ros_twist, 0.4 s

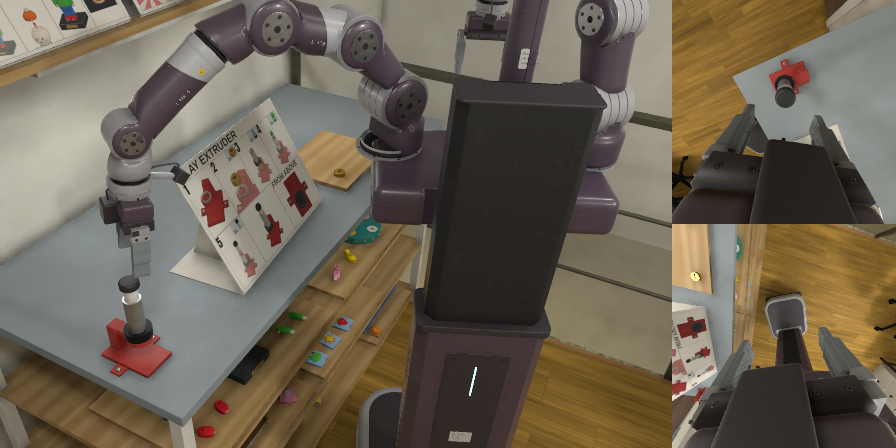R 348 -24 391, 0 0 -100, 0 -100 0, 94. L -218 621 246, -6 9 -99, 84 54 0, 80. Base. Camera -1042 259 909, 82 2 -57, 5 -100 3

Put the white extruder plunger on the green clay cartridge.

right_twist: {linear: {x: 0.000, y: 0.001, z: 0.000}, angular: {x: 0.00, y: 0.00, z: 0.00}}
right_gripper: {position: 0.094}
left_twist: {linear: {x: 0.003, y: 0.000, z: 0.006}, angular: {x: 0.00, y: 0.00, z: 0.00}}
left_gripper: {position: 0.080}
cmd_vel: {linear: {x: 0.000, y: 0.000}, angular: {z: 0.000}}
